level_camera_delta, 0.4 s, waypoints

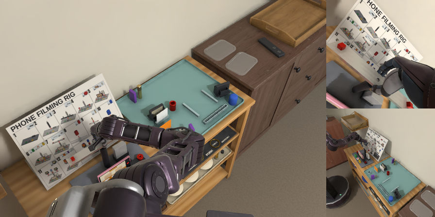R -241 1001 698, 3 100 2, -63 0 78, 29, tips 13 18 104, 20 60 105, 5 60 105, -9 36 47, -18 35 43. Base. Camera 1184, -1 76 65, 100 1 0

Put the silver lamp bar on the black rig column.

R500509500500500500485t502518495i499490498m499491498r500499500l500500500
